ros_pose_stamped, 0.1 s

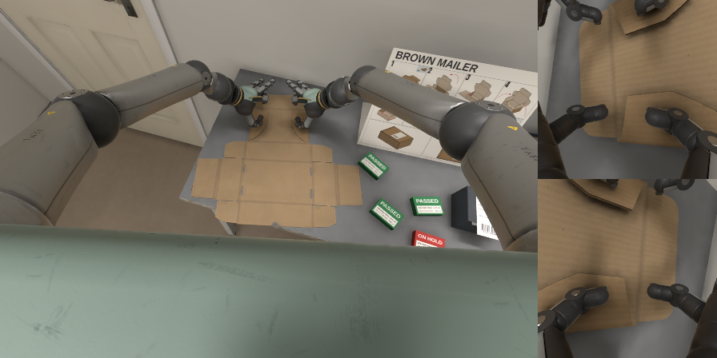R 705 -58 28, 32 51 -80, 88 16 45, 39, tips 0 -28 128, 23 101 131, 0 28 130, -23 101 131. L 702 54 33, 34 -52 -79, -87 14 -47, 37, tips 0 28 128, 23 -101 130, 0 -27 130, -23 -102 129. Base. Head 3 66. Camera 114 3 747, 41 2 -91, 5 -100 0
right_pose: {position: {x: 0.7055, y: -0.0583, z: 0.0280}, orientation: {x: -0.567, y: -0.760, z: -0.317, w: 0.023}}
right_gripper: {position: 0.0387}
right_thumb: {thumb_x: 0.0000, thumb_y: -0.0284, thumb_z: 0.1284}
right_index: {index_x: 0.0230, index_y: 0.1012, index_z: 0.1305}
right_middle: {middle_x: 0.0000, middle_y: 0.0280, middle_z: 0.1304}
right_ring: {ring_x: -0.0230, ring_y: 0.1012, ring_z: 0.1305}
left_pose: {position: {x: 0.7020, y: 0.0536, z: 0.0328}, orientation: {x: 0.568, y: -0.755, z: 0.327, w: 0.023}}
left_gripper: {position: 0.0373}
left_thumb: {thumb_x: 0.0000, thumb_y: 0.0276, thumb_z: 0.1281}
left_index: {index_x: 0.0230, index_y: -0.1012, index_z: 0.1305}
left_middle: {middle_x: 0.0000, middle_y: -0.0274, middle_z: 0.1303}
left_ring: {ring_x: -0.0230, ring_y: -0.1024, ring_z: 0.1288}
base: {forward: 0.0000, left: 0.0000, turn_left: 0.000}
head: {pan: 0.054, tilt: 1.144}

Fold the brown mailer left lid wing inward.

right_pose: {position: {x: 0.7017, y: -0.0559, z: 0.0171}, orientation: {x: -0.566, y: -0.758, z: -0.324, w: 0.019}}
right_gripper: {position: 0.0467}
right_thumb: {thumb_x: 0.0000, thumb_y: -0.0361, thumb_z: 0.1306}
right_index: {index_x: 0.0230, index_y: 0.1031, index_z: 0.1286}
right_middle: {middle_x: 0.0000, middle_y: 0.0282, middle_z: 0.1305}
right_ring: {ring_x: -0.0230, ring_y: 0.1031, ring_z: 0.1286}
left_pose: {position: {x: 0.7023, y: 0.0481, z: 0.0206}, orientation: {x: 0.569, y: -0.754, z: 0.329, w: 0.024}}
left_gripper: {position: 0.0377}
left_thumb: {thumb_x: 0.0000, thumb_y: 0.0277, thumb_z: 0.1283}
left_index: {index_x: 0.0230, index_y: -0.1027, index_z: 0.1290}
left_middle: {middle_x: 0.0000, middle_y: -0.0276, middle_z: 0.1304}
base: {forward: 0.0000, left: -0.0001, turn_left: 0.000}
head: {pan: 0.052, tilt: 1.141}
